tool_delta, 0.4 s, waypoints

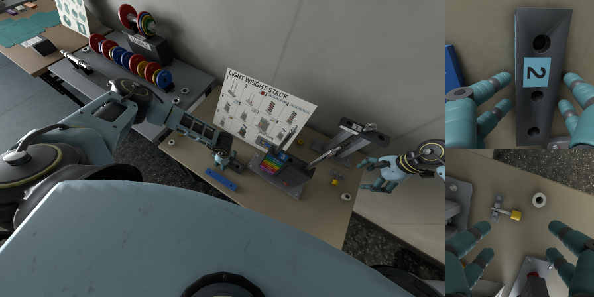R 546 553 152, 0 100 0, -27 0 -96, 64, tips 19 -40 131, 19 40 131, -19 40 131, -19 -41 131. L 10 696 268, 4 100 5, 60 -7 80, 58, tips 18 58 131, 19 -17 131, -19 -17 131, -19 57 131. Base. Camera 715, 0 90 44, 100 0 0

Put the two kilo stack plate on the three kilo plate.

R500500500499500501500t500500500i500501500m500501500r500500500 L500500502500501501491t500495500i500505500m500505500r500495500 B500500500
